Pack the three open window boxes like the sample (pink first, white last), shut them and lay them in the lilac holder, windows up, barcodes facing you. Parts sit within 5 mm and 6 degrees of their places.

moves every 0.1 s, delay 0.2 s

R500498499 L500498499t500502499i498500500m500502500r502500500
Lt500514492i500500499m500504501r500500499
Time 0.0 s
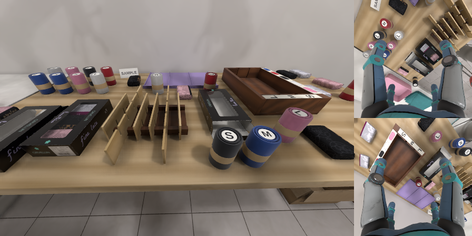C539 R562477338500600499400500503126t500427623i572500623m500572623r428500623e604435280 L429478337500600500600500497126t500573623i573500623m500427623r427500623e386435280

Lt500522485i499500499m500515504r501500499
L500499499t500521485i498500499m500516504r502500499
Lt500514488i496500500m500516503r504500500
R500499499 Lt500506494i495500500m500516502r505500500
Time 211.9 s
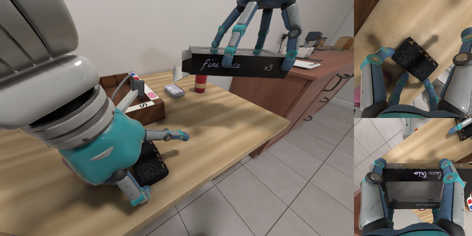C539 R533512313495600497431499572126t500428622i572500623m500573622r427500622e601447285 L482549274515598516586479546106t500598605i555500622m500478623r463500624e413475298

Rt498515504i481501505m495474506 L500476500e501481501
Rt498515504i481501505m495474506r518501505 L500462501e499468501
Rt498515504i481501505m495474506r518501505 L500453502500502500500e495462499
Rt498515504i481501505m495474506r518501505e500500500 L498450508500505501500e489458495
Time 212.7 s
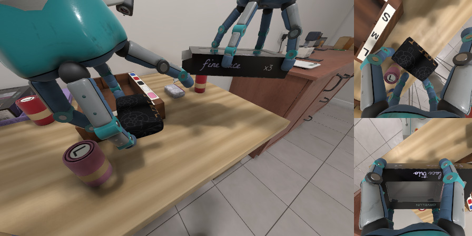C539 R533512313495600497431499572126t500428622i572500623m500573622r427500622e601447285 L481521280516598514591480537106t500598605i555500622m500478623r463500624e408453296

R483500494t498515504i481501505m495474506r518501505 L494473537499518502500
R476501492t498515504i481501505m495474506r518501505 L493480539500518501500
R473501491t498515504i481501505m495474506r518501505 L493486538501516501500
R476501492t498515504i481501505m495474506r518501505e482497506 L494492530501513501500
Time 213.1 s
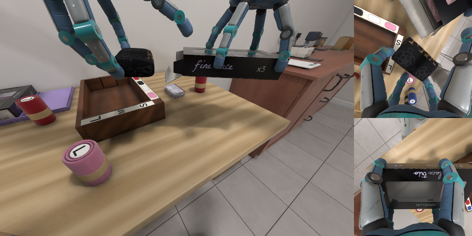C539 R528512312495600497431499573126t500428622i572500623m500573622r427500622e598447286 L479508296516598509598482513106t500598605i555500622m500478623r463500624e399445291

R483500494501500501500t498515504i481501505m495474506r518501505 L496495521500510501500
R491499496t498515504i481501505m495474506r518501505 L498497511
Rt498515504i481501505m495474506r518501505
Rt498515504i481501505m495474506r518501505 L500499499501500500500
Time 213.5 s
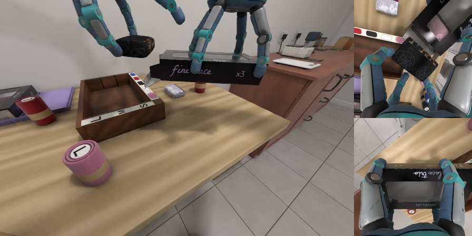C539 R520513309495600497432498573126t500428622i572500623m500573622r427500622e591446289 L477505307517598507599483497106t500598605i555500622m500478623r464500624e397446290

Rt498515504i481501505m495474506r518501505
Rt498515504i481501505m495474506r518501505 L501499499
Rt498515504i481501505m495474506r518501505 L503502502500502500500
Rt498515504i481501505m495474506r518501505 L506506504500504500500
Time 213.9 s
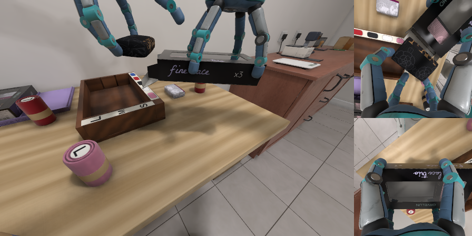C539 R519513309495600498431498573126t500428622i572500623m500573622r427500622e590447289 L476505308517598507599484495106t500598605i555500622m500478623r464500624e397447290

Rt498515504i481501505m495474506r518501505 L505511502
Rt498515504i481501505m495474506r518501505 L503513500
Rt498515504i481501505m495474506r518501505 L503513499
Rt498515504i481501505m495474506r518501505 L505510499
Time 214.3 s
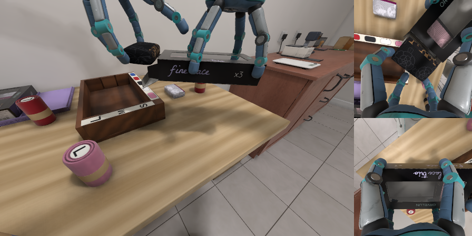C539 R519513309494600498431498573126t500428622i572500623m500573622r427500622e590447289 L478508310517598506598484492106t500598605i555500622m500478623r464500624e399449292

Rt498515504i481501505m495474506r518501505 L506506499
Rt498515504i481501505m495474506r518501505 L507502499
Rt498515504i481501505m495474506r518501505 L507500498
Rt498515504i481501505m495474506r518501505 L507500498
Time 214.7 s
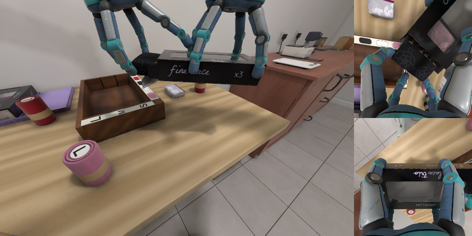C539 R519513309494600498431498573126t500428622i572500623m500573622r427500622e590447289 L481513310517598506598484492106t500598605i555500622m500478623r464500624e401451293

Rt498515504i481501505m494474506r518501505 L505500499
Rt498515504i481501505m494474506r518501505
Rt498515504i481501505m494474506r518501505 L500498499
Rt498515504i481501505m494474506r518501505
